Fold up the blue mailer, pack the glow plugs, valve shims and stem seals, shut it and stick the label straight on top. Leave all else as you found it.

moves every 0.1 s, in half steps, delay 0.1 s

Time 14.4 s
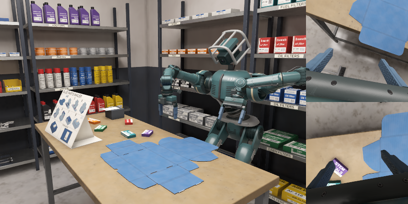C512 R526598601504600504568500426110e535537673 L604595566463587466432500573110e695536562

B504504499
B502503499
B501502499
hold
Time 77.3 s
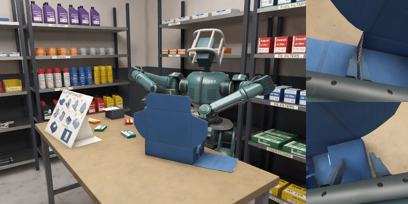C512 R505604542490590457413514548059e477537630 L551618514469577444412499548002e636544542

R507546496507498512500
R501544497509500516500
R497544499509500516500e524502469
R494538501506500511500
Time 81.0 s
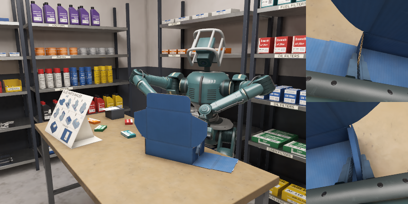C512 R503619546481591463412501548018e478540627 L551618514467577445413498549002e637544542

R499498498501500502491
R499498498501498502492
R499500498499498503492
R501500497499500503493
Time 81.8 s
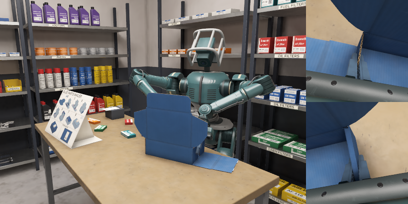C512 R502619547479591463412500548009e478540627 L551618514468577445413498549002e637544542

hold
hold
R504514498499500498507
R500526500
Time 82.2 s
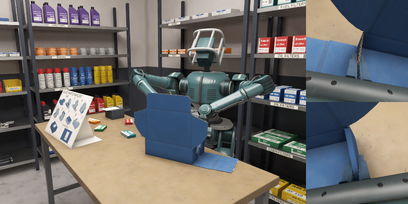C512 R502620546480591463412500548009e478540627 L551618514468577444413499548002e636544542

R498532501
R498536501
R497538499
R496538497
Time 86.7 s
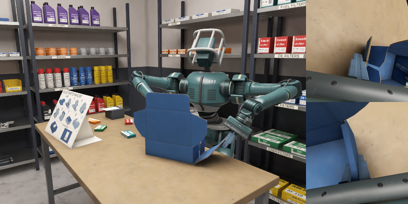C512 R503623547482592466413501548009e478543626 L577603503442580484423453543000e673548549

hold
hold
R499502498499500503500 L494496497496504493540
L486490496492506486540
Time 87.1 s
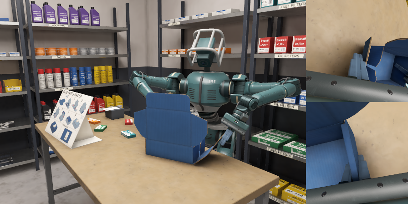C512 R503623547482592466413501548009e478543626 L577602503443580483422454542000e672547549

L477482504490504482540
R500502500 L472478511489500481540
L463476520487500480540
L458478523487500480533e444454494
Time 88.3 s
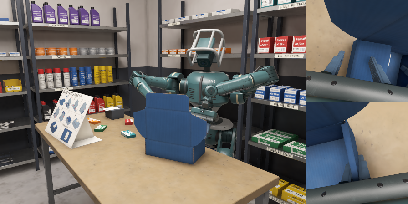C512 R503623547482592466413501549009e478543626 L550601517469590469414487549060e639534544

L484548509495500496500e467508498
L493546504492500489500e462502501
L498542501491500484500
L504542498491500484500
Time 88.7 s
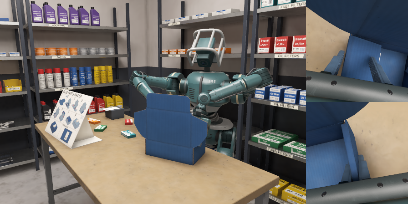C512 R503623547482592466413500549009e478543626 L547610518473590466414493550060e631535544

L505536497494500489500
L509532495
L507520496
hold
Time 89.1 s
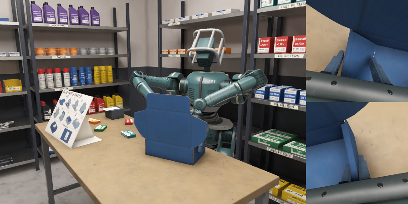C512 R503623547482593467413501549009e478543626 L548617518479591463413500550060e628538544

hold
hold
R499502498496500502490 L506508506500500500460
L510512510500500500460
R497502499497500504500 L511516508499500498460
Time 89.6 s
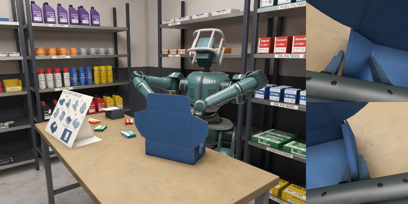C512 R503623547482592466412501548009e478543626 L549618519478590463413499550053e629538544

L510514501499500498460
L507510501502500499490
L504506500502502499490
L507502496499500498469
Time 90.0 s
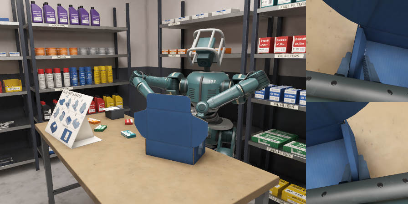C512 R503623547482593467412500548009e478543626 L551620519479591463413499550031e631538543

L509498495500500500500
L508494493
R500502500 L508494498
R506502515 L513496511
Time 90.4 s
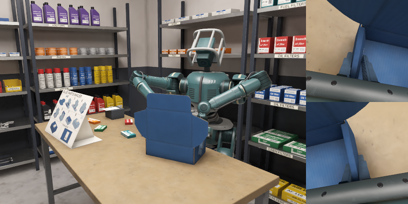C512 R503623547482592466412501548009e478543626 L553619518477591464413498549021e633538543

R513502527e498486508 L517500527
R510502522 L512500523
hold
hold
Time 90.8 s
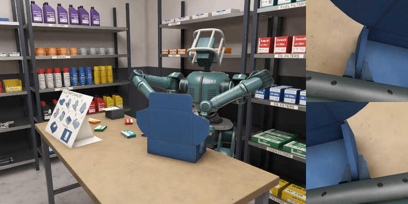C512 R505623551481592466412500548009e478541627 L556619521479591464413499549009e635537543

hold
L496512502499502498497
L496526502
R501502497 L496534502
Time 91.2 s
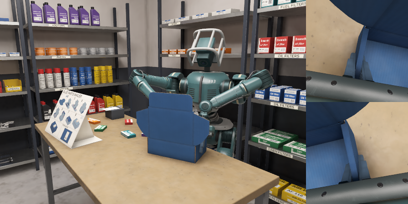C512 R505623551482593467412500548009e478541627 L555620521479591464413499549009e635538543

L498540501499502498507
L498544501e492530493
L496538497e493534492
L495542496
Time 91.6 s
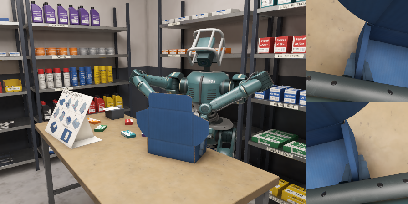C512 R505623551482593467412500548009e478541627 L556623522479591464413499549010e635541542

L494548494
L493546492
hold
hold
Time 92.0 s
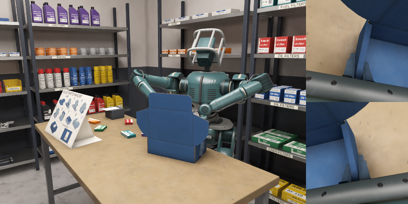C512 R505623552481593467413500549009e478541627 L556624522480592467413499550010e634542542

R499500494495500503531 L496530493492500502530
R496500497493500504500 L497518495
R494500501493502504500 L497506495
R493496504495502503500 L498494496
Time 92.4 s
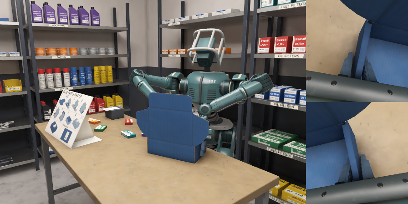C512 R505623551481592465413500549028e477541628 L556624522480592467414499550029e635542542

R495486503 L498480496
R496476500 L496472497
R499478498 L498478496
L499492498
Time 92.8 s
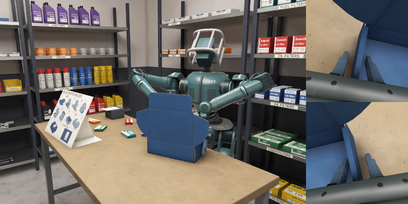C512 R504619552479591464413500549040e477539629 L555619522479591464413500550040e636540543

hold
hold
hold
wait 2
R501502502
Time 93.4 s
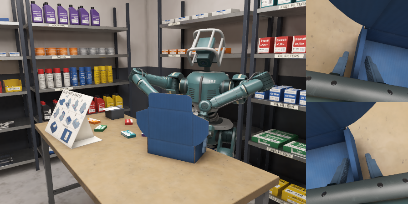C512 R504619552479591463413500549040e477539629 L555619522479591463413500550040e636539543

hold
hold
hold
R500472500500502500515 L500472500500500500515
R498442501 L503440501
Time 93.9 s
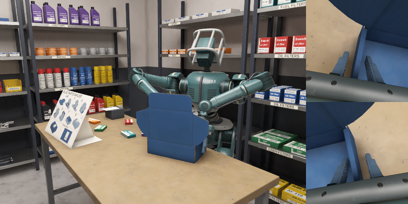C512 R504619552479591464413500550040e477538630 L555619522479591464413500550040e636539543

R494410506500502500500e499456528 L509406500e527454515
R485400518500506500500e497450540 L523392496e540450519
R457426546499518498500e481466561 L557406492e571462521
R431468574501528497500e465488578 L593432486
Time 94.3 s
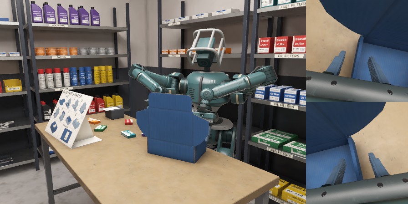C512 R502600555478591464415500553055e475529639 L559599521479590463413500550055e646530546

R414498588503534496500e459504588 L615454481502498499500
R415508590501536497500e464512588 L617466481
R413514591501536497500 L608474484
R414516593502536499500e466542592 L591476487
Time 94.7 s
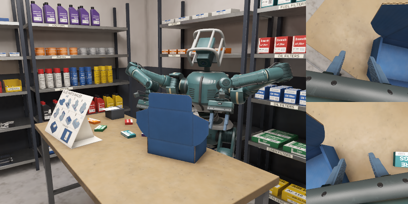C512 R484600573472591470431502572055e467532658 L582589517479591463413500549055e670531553

R414514593502536499500 L567482489
R414516593503536496500e478554594 L545490491
R414514593503536496500e487554594 L523496496
R414514593501536497500
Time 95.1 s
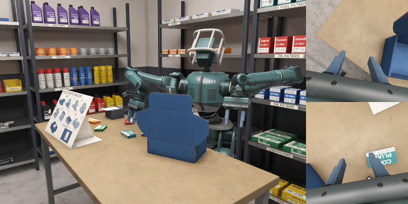C512 R466602592468592479452503588055e462543678 L595586515479590463413500549055e679535556

R416514592502534499500
R414514593502536499500
R416512592502536499500
R415512594501536497500
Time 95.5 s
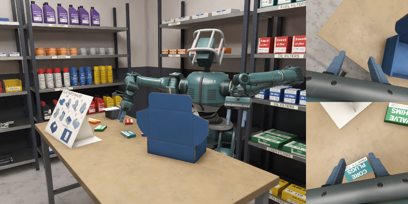C512 R447605612465593488476503597055e464553695 L595586515479591463413500549055e679535556

R417512593503536496500
R416514592503536496500
R417514591502536499500
R418514593502534499500
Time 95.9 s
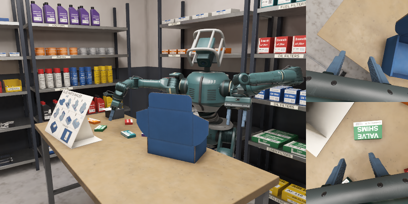C512 R429608631466594498502503600055e468561706 L595586515479591463413500549055e679535556

R418512593502534499500
R418512593501536497500
R417512591501536497500
R417514591502534499500
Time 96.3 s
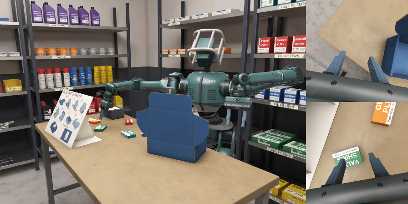C512 R412610651468595507528502596055e470563710 L595586515479591463413500549055e679535556

R419512590502534499500
R421512589502534499500
R428510581502532499500
R439508568502526499500
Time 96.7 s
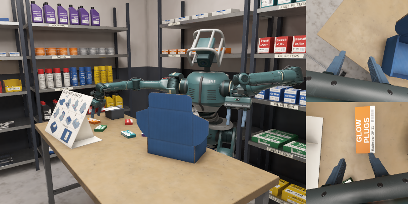C512 R394613670473595515551501586055e468561707 L595586515479591463413500549055e679535556

R455504547500520500500
R468502529500512500500
R483502514501506502500
hold
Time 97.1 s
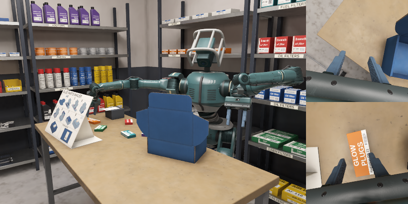C512 R386614679476595519562500579055e466559702 L595586515479591463413500549055e679535556

R500500500
hold
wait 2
L500498500
R500498500
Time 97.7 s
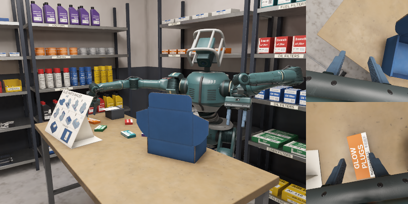C512 R385614679475595519562500578055e466559703 L595586515479591463413500549055e679535556

hold
hold
hold
R504500500500500500533
R512500500
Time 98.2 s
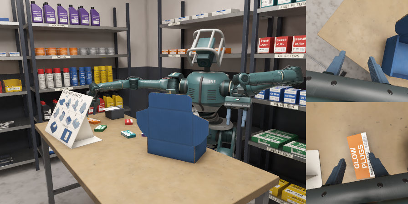C512 R385614679475595519562500578055e466560703 L595585515479591463413500549055e679535556

R514500501
R513504502
R508520502
R500536504
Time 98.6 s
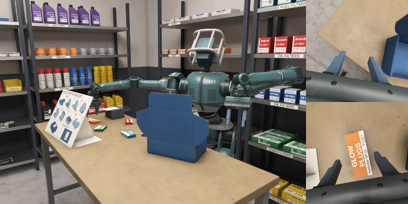C512 R388615679475595519562500578087e468561706 L595585515479591463413500549055e679534556

R496550505
R496552505
R496542502
R496528502
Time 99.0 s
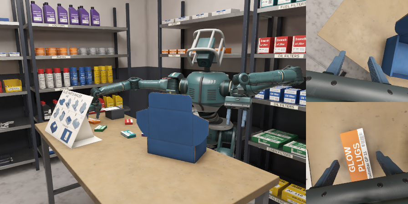C512 R388625680476595519562500578088e467561704 L595585515479591463413500549055e679535556

R498514501
hold
hold
R499504503501500497495
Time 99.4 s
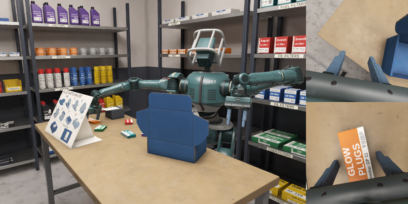C512 R387627680475595518562501578088e467561704 L595585515479591463413500549055e679534556

R499500503
R501500502502500499495
R501500502
R501500502502500499495
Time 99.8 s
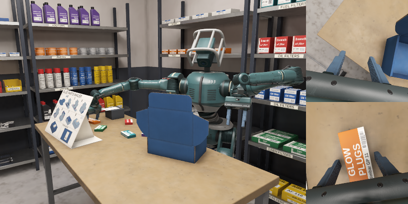C512 R387627680475595518562501578079e467561704 L595585515479591463413500549055e679535556

hold
R500500500502500499495
hold
R500500500500500500495
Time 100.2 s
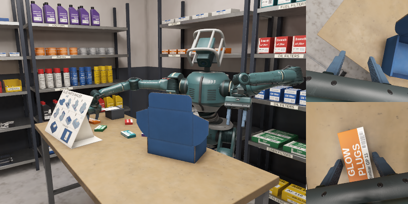C512 R387627680476595519562500578070e466561703 L595585515479591463413500549055e679535556

hold
R500500500500500500495
hold
R500500500500500500495
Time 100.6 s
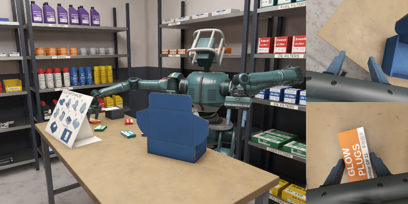C512 R387627680476595519562500578060e467561704 L595585515479591463413500549055e679535556

hold
R500500500500500500495
hold
R500500500500500500495
hold
R500498500
R500482500
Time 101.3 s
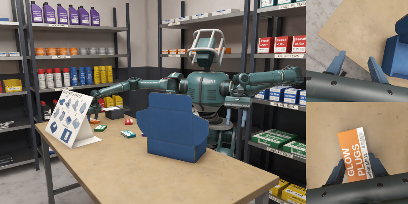C512 R387627680476595519562500578054e467561704 L595585515479591463413500549055e679535556

R506464494
R532454467499500498500 L500500500
R560454440499500498500
R582464421499500498500
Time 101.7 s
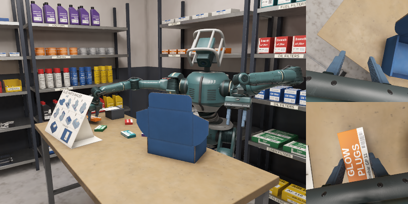C512 R394618674476595519562500579054e468561707 L595585515479591463413500549055e679534556

R591478416498500496500
R592488411
R592488409496502497500
R592488411496502497500
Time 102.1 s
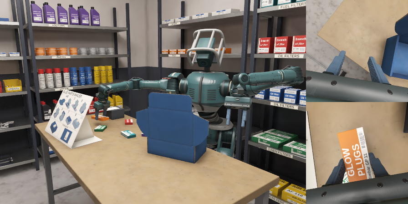C512 R413614656477596517562500578054e469561708 L595585515479591463413500549055e679534556

R594488410497500495500
R594490410
R594488410498500496500
R594488410e480474447 Le500500500
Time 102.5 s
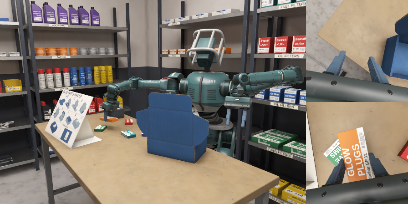C512 R432612638480597516562500578054e466559701 L595585515479591463413500549055e679534556

R594488410496500497500e481470440
R592486411496502497500e482466430
R594488410497502495500
R592486411
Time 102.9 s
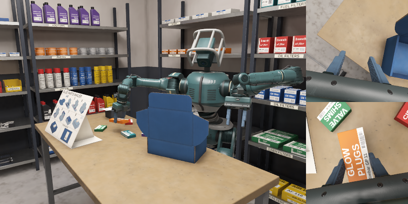C512 R452609619481597515563500578054e462552686 L595585515479591463413500549055e679534556

R592488411498500496500
R592488411496500497500e500472404
R592488411496500497500e508468402
R592486411498500496500
